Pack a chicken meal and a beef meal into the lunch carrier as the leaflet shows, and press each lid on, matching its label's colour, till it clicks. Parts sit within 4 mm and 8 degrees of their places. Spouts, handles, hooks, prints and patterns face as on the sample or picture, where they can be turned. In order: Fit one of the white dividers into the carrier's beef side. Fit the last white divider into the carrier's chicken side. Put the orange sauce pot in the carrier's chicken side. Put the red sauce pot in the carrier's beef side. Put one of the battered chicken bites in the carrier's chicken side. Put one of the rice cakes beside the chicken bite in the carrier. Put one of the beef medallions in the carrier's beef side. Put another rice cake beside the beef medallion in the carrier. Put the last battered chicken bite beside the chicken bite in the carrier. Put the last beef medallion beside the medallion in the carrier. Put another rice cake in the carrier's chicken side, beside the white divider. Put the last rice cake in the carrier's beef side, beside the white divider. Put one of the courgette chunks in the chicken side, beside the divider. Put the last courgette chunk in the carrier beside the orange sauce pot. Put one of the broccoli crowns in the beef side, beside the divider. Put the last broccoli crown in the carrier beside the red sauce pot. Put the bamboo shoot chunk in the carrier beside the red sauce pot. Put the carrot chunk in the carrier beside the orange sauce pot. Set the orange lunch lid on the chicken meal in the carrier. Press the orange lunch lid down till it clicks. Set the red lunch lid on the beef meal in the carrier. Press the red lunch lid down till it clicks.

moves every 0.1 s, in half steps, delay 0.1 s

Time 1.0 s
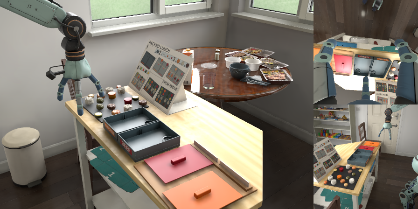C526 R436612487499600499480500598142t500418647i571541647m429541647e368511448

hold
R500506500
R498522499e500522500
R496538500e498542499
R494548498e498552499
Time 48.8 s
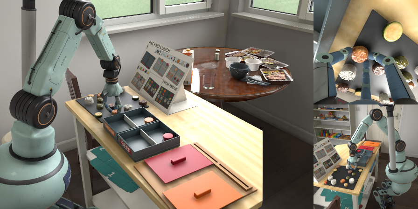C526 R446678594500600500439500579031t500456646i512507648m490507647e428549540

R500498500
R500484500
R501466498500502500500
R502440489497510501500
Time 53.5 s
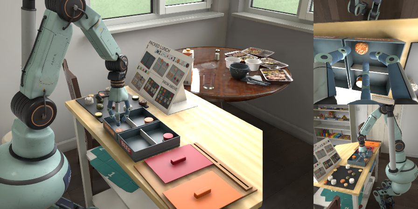C526 R458664550500598482494518598042t500451647i516509646m483510647e425537515

R507490604506484502500
R508500610506482502500
R505502610508480503500
R506506609509480501500
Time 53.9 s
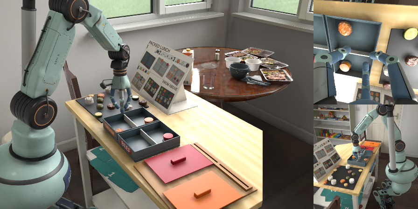C526 R459660571500599485482514597042t500451647i516510646m483510647e427541523

R507510607509482501500
R508518603509482501500
R506528594507482500500
R504538564508486498500
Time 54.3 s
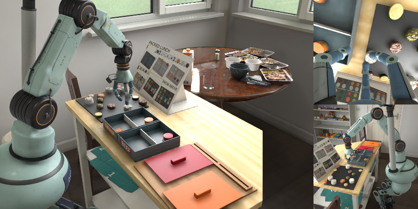C526 R461662595501600491468509594042t500452647i516510646m483510647e430549537

R502540534507488500500
R501526513
hold
R501500498501500498500
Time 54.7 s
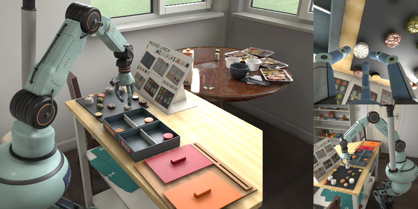C526 R461670605501600494460506591042t500452647i516510646m483510647e432555544

hold
hold
R502514501
R501528503
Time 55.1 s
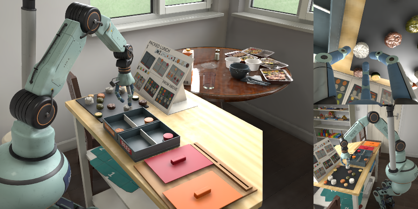C526 R461670605502600495460506591042t500452647i516510646m483510647e432555544

R499530502
R500524500
R501518498
R500512500
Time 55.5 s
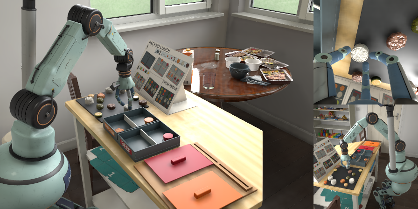C526 R461675605502600495460506591042t500452647i516510646m483510647e433557547

R500506500
hold
hold
hold
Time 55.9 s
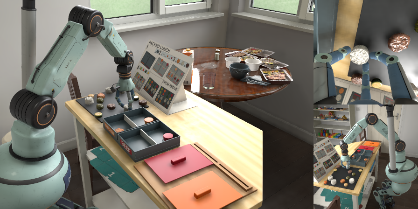C526 R461677605502600495460506591042t500452647i516510646m483510647e434558547

Rt500507500i498498500m502499500
hold
Rt500507500i498499500m502499500
Rt500507499i498498500m502499500
Rt500508499
Rt500507499i499497500m502498500
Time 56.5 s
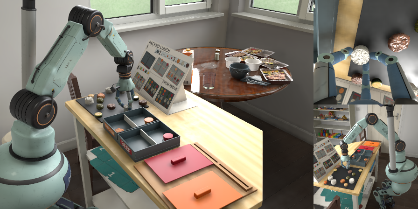C526 R461677605502600495460506591037t500457647i515510647m485509647e434558547

Ri499496500m502497500
Rm501497500
Ri500495500m501496500
hold
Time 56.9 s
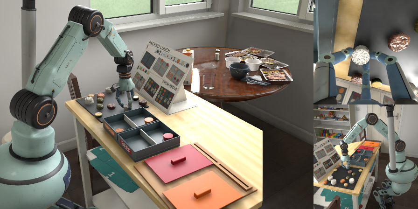C526 R461677605502600495460505591036t500458647i516509648m485509648e434558547

hold
hold
R500486500
R500470500
R499448494501496498500
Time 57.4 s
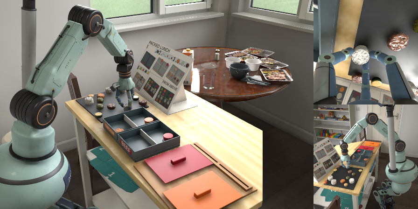C526 R461675605502600495460505591035t500459647i517508649m485508648e434558547

R501434484500492496500
R503434452498488492500
R503444421497486491500
R504466398497484491500
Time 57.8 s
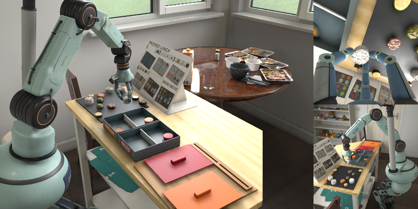C526 R462662598507600495454508588035t500459647i517508649m485508648e430549538

R505488389495482490500
R504498386493482488500
R504502386493482488500
R504506386493484488500
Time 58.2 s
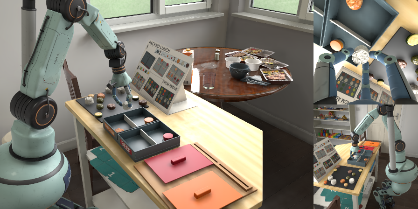C526 R463659573516599494443514581035t500459647i517508649m485508648e425539522

R505512396494484491500
R504522424493486493500
R503528454494490494500
R501520479496494495500
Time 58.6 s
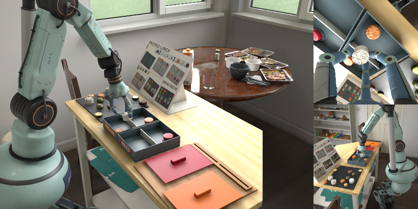C526 R464662554523597492435521573034t500459647i517508649m485508648e421535511

hold
hold
hold
R500516500
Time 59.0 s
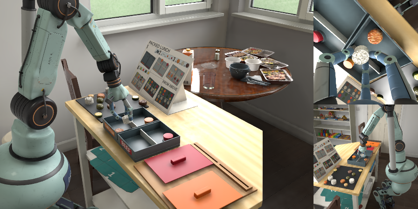C526 R464664552524597492435523572034t500459647i517508649m485508648e421535511

R500534500
R500538500
R500532500
R500524500
